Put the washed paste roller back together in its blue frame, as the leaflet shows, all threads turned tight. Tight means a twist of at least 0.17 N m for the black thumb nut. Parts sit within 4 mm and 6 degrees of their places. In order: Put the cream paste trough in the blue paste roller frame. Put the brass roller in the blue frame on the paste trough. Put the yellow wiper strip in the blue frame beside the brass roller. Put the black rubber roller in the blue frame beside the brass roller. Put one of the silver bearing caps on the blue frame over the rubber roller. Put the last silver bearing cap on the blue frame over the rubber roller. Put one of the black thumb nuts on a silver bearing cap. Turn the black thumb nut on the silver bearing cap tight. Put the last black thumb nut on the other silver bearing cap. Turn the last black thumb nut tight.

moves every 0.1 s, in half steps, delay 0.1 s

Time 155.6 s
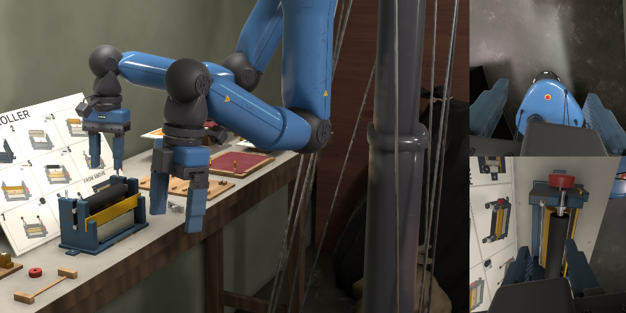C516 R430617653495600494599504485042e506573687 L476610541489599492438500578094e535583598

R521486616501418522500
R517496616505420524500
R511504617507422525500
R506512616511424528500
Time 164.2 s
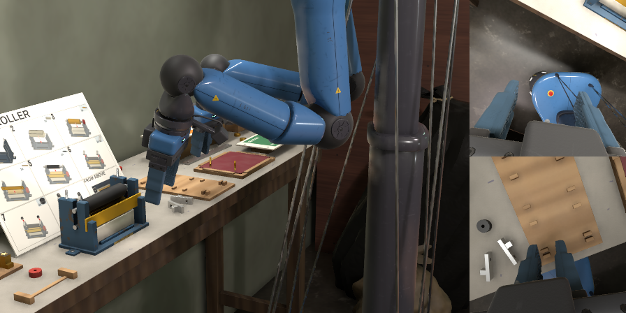C516 R479626716484597520566496575020e568581702 L466610584479596521531487594070e546582602

R548464606486522493500 L493506627518570516500
R546466607492514497500 L498508627518568516500
R546468607 L499512624518566516500
R547468608 L501516623518564516500
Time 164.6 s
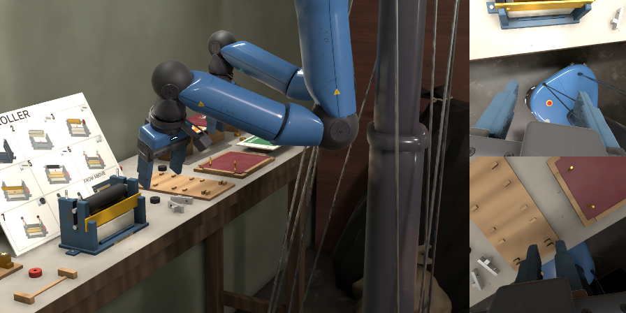C516 R489618739491599510578501563020e561582694 L464611612485590542576484563070e548582598

R550468607 L504518622520562515500
R550472600 L506522621522560514500
R542480580 L507526618522558514500
R530488554 L508530616521554512500
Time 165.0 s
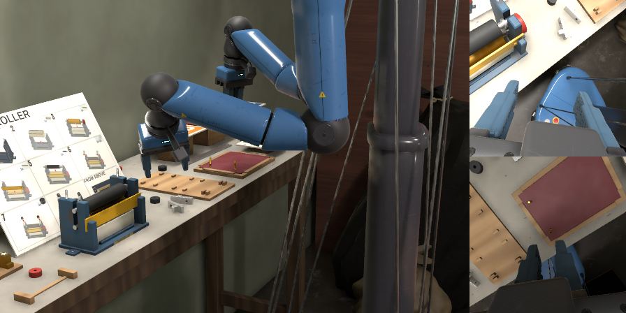C516 R499611761491599511578501562020e550583697 L464616639500582558598488518070e542583594

R517494527 L507536614521550512500
R506498508 L506542610520546510500
L503548605515532508500
L501556601509518505500
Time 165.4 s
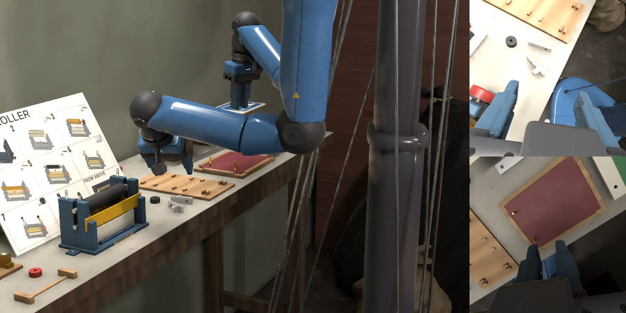C516 R503610769491599511578500562020e547583700 L466624664517573566597497478070e530583597

L500566593505508502500
L497570583
L495560560
L495542536
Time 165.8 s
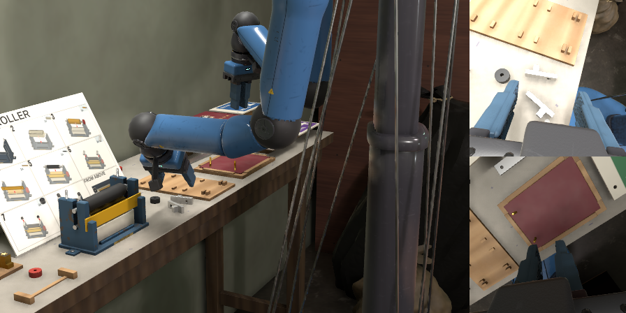C516 R503610769492599511579500562020e547583700 L466638685522570567595500469070e520582604

L497522517
hold
L499500498
hold
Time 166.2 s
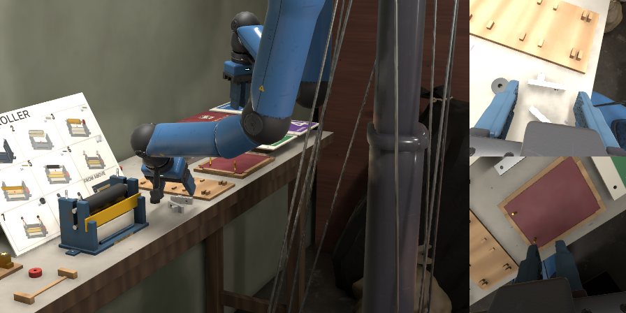C516 R503610769492599511579500562020e547583700 L466644690522570568595500469070e517581607

L500500500
L502504504
L503510507
L506518513
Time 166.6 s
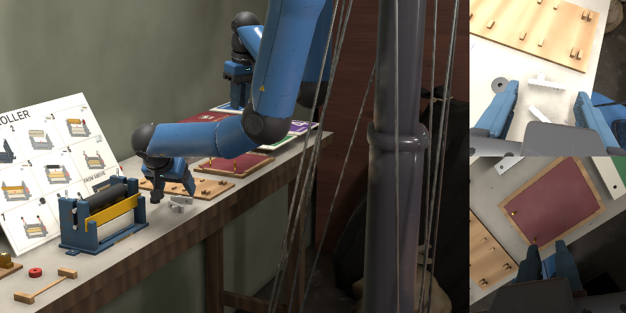C516 R503610769492599511579500562020e547583700 L466645690521570568595500470070e517581607

L509524518
L508524521
L505520520
L504514514
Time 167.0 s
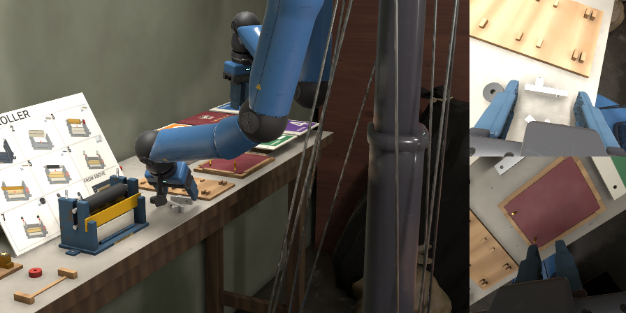C516 R503610769492599511579500562020e547583700 L467649694521570568595500470070e515581609

L504510509498500501500
hold
hold
hold
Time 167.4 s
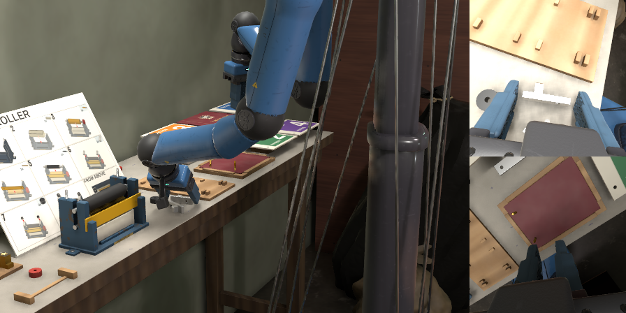C516 R503610769492599511579500562020e547583700 L468652696521571567595500470070e514580611

L500500500500500500460
L500500500500500500460
L500500500500500500460
hold
L500498500500500500460
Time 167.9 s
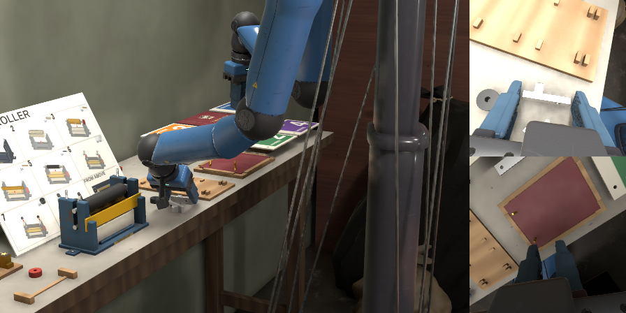C516 R503610769492599511579500562020e547583700 L468652696521571567595500470058e514580611

L500498500500500500490
L500496500500498500490
L500488500500498500490
L498470496498492492500
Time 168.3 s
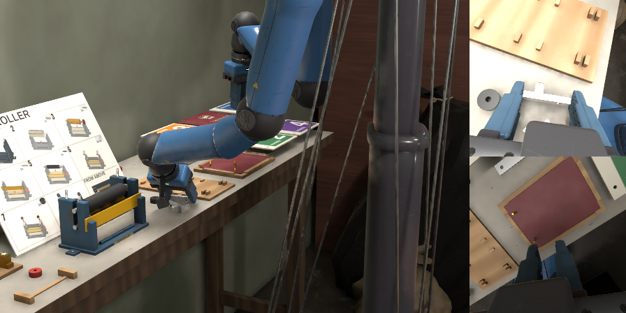C516 R503610769492599511579500562020e547583700 L468651696521571567596500470057e514580611

L495446494492482479500
L486426484486468467500
L473412471483454455500
L463408454479444446500
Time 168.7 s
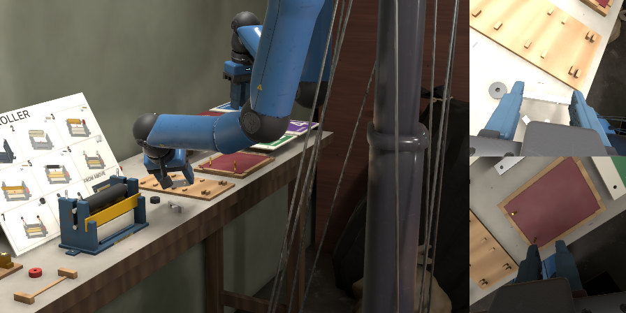C516 R503610769492599511579500562020e547583700 L465638693521572566598480490057e516581608

L454410440476440440500
L450418431476438440500
L444426424476438440500
L439436418476438440500
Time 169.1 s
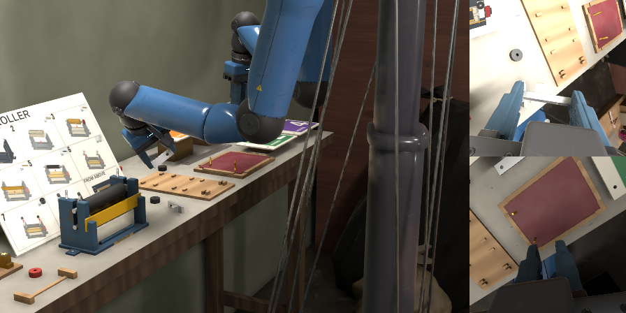C516 R503610769491599511579500562020e547583700 L455619679523573564573444538057e514581606

L438442414476438440500
L436452411476438440500
L433460405474438439500
L432472404475436441500
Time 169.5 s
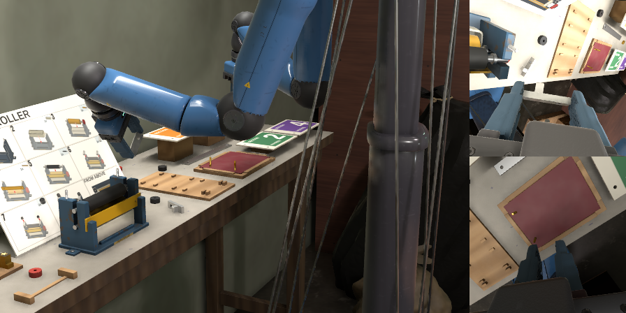C516 R503610769491599511579500562020e547583700 L441607660526573563517433572057e504578604

L430484403478434444500
L432502402478432444500
L434518403475434443500
L440536411475440441500
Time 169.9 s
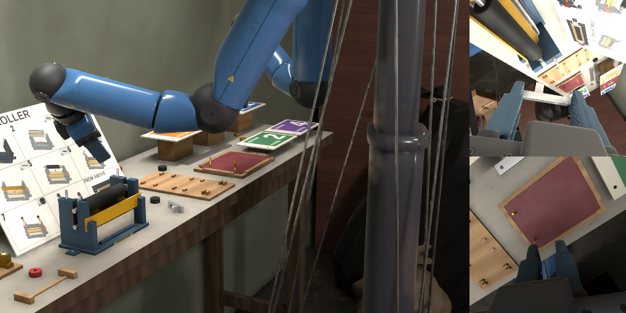C516 R503610769491599511579500562020e547583700 L427605639527573563452453574057e492573599

L449552420475446441500
L461558436478454448500
L474548459483466464500
L485532478490480478500
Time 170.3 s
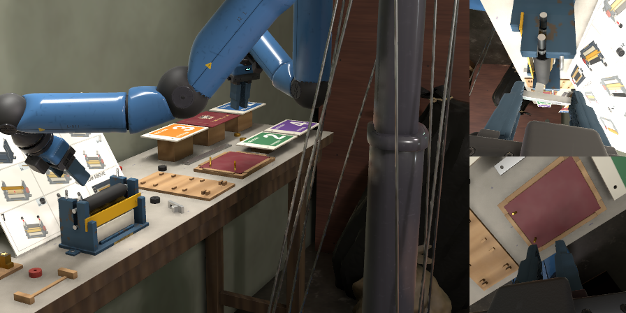C516 R503610769492599511579500562020e547583700 L417616623533570563415493552057e478564592

L495512494494492492500
L500502500497498499500
hold
hold
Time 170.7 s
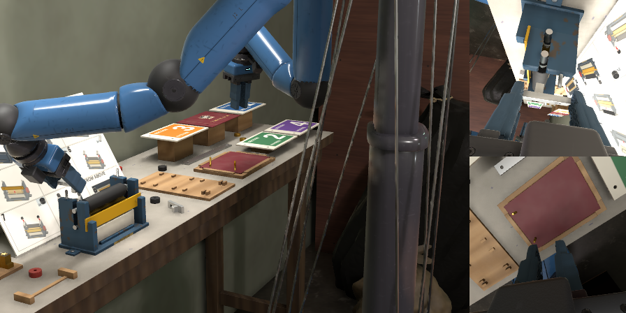C516 R503610769492599511579500562020e547583700 L415619621534571562412500547057e473561591

L500502500
L500506500
L502510499
L503512501503500501500
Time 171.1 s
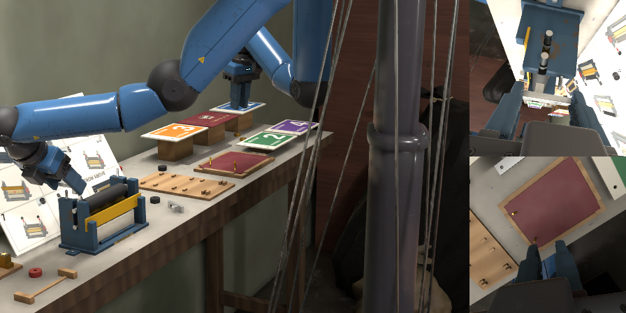C516 R503610769492599511579500562020e547583700 L415620621534571562412500547057e473561591

L501514502
L500514500
L499512498
L500514500
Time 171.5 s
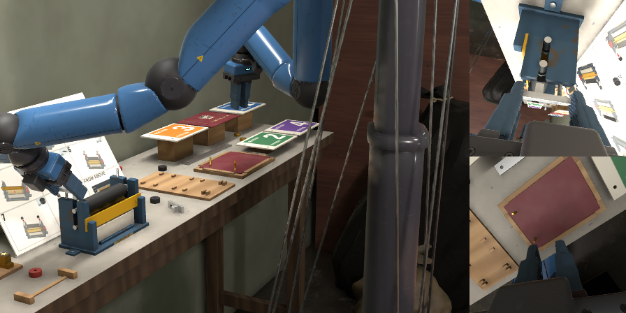C516 R503610769492599511579500562020e547583700 L416623621533570563412499547057e472560591

L500514500
L500512500
L500510500
L500506500
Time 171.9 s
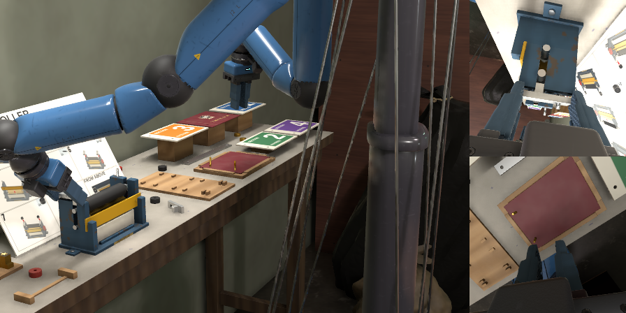C516 R503610769492599511579500562020e547583700 L415626621534570563412500547057e471559590

L500502500
hold
hold
L500500500500500500515
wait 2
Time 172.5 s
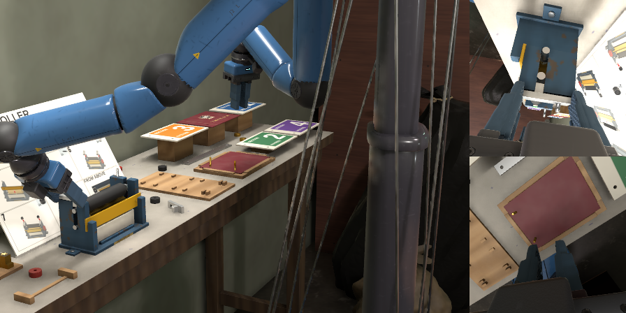C516 R503610769492599511579500562020e547583700 L415627621533570563412500547057e471558590

hold
hold
hold
R491502491497502504540 L501492497
R476508478493506508540 L499482494
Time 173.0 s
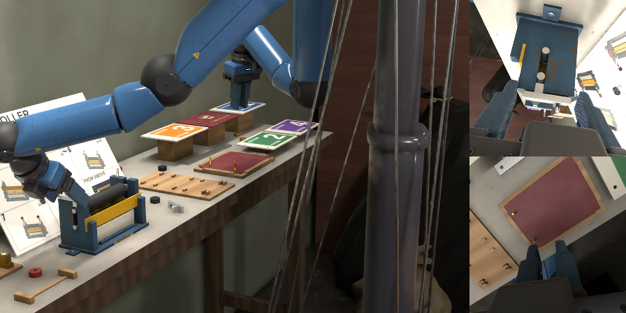C516 R503610769492599511579500562020e547583700 L415627621533570563412500547072e471558590

R459516460489510514540 L500470482498502505500
R441522441483514521540 L509462467494504516500
R434524430479518525540 L519460456491504522500
R436522431475520523538 L531468448488506530500
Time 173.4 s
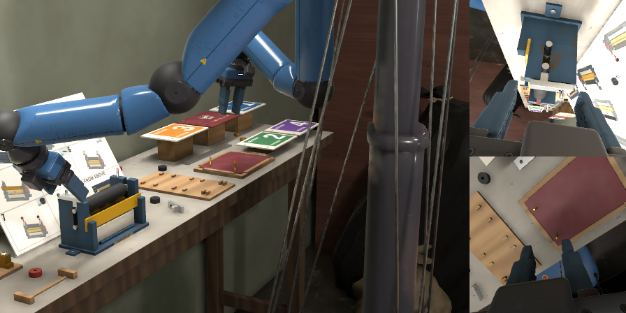C516 R494613760482598504582513555042e550583697 L416621617530573561413495548072e476563590

R442520432474520521500 L542476443486508535500
R439520431472522520500 L548480438480510538500
R433524419463528520500 L557484424473512541500
R429524405455534517500 L566490414466514540500
